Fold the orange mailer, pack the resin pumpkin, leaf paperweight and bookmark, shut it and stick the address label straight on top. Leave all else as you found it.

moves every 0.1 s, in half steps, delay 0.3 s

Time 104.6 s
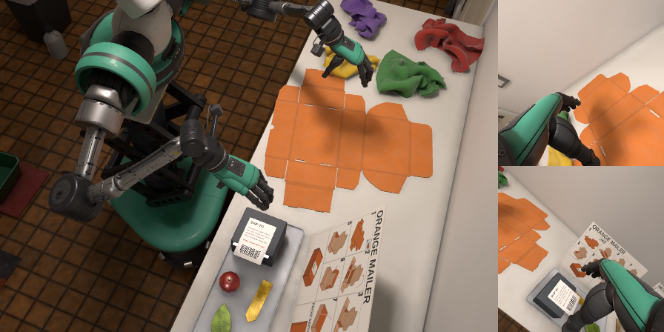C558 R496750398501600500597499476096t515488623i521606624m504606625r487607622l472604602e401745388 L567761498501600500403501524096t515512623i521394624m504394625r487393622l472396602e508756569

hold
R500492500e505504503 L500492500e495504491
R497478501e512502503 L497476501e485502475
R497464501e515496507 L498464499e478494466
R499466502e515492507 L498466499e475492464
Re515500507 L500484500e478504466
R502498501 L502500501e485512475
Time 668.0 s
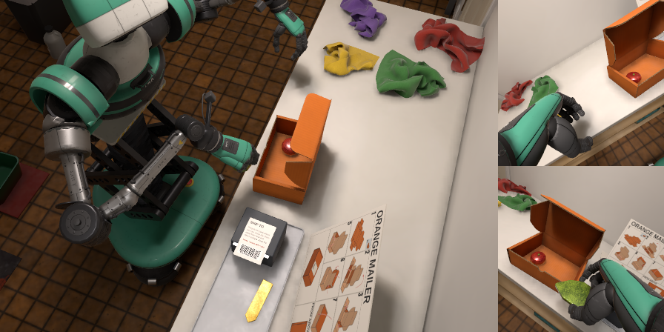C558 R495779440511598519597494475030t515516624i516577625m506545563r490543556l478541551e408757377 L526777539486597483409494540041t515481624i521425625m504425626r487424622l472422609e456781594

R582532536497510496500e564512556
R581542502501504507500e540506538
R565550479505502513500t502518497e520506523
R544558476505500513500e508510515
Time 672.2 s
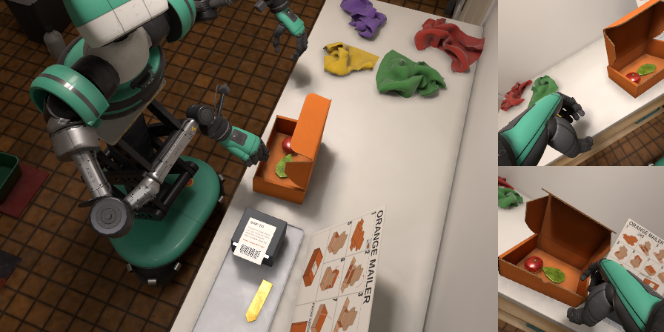C558 R499784443516598512593490464038t515510624i515583625m506543574r490541566l478539559e418760383 L526777539486597483409494540041t515481624i521425625m504425626r487424622l472422609e456781594

R476480396498500510500
R486480392498502510500
R501480393498502510500
R513482391497502507500
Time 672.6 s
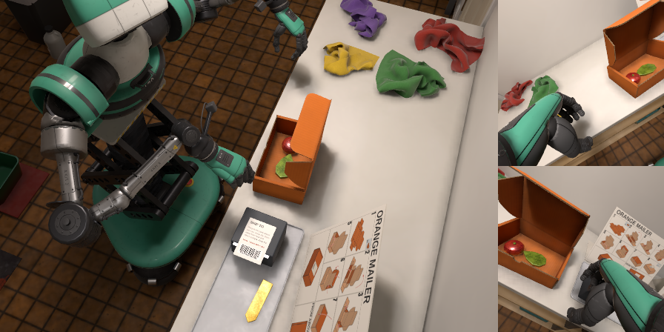C558 R490780423508599510593496464038t515510624i515583625m506543574r490541566l478539559e400753374 L526777539486597483409494540041t515481624i521425625m504425626r487424622l472422609e456781594

R524488392497502507500
R529494394496502505500
R537502398496502505500
R540510400495504502500
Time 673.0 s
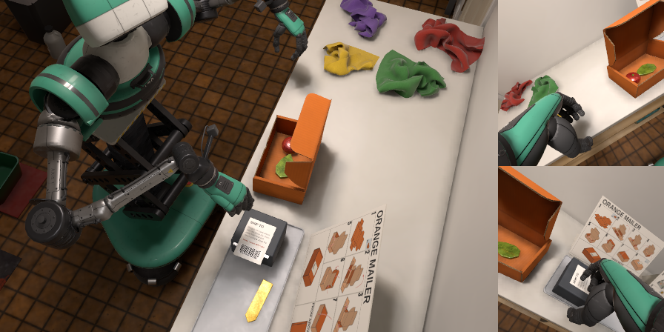C558 R490776401502600508593501463038t515510624i515583625m506543574r490541566l478539559e390748372 L526777539486597483409494540041t515481624i521425625m504425626r487424622l472422609e456781594

R543522403495504502500
R542532405495504502500e527504504
R538546409494504499500
R532556413493504497500
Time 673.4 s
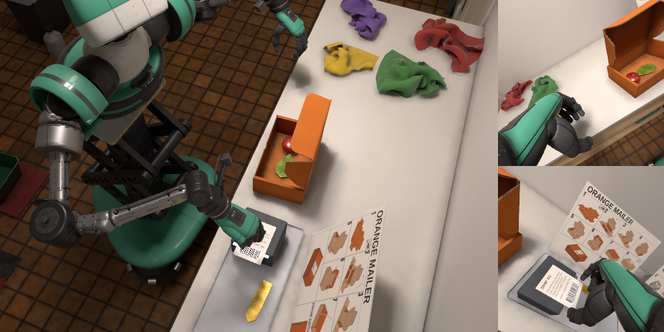C558 R498777380499600506592503461038t515510624i515583625m506543574r490541566l478539559e393747372 L526777539486597483409494540041t515481624i521425625m504425626r487424622l472422609e456781594

R522570420493504497500
R515580430495504497500
R507592448495504497500
R504590467
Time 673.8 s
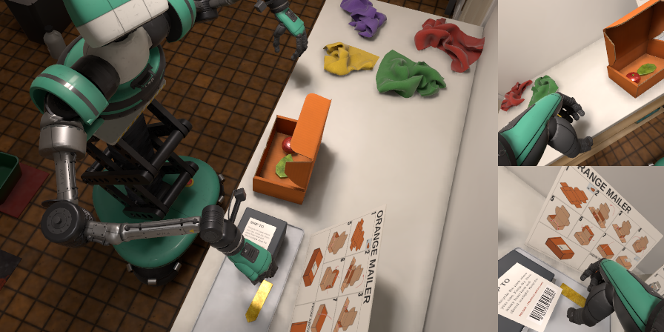C558 R505787361499600503591502459038t515510624i515583625m506543574r490541566l478539559e398749373 L526777539486597483409494540041t515481624i521425625m504425626r487424622l472422609e456781594

R500560485
hold
R499502502
hold
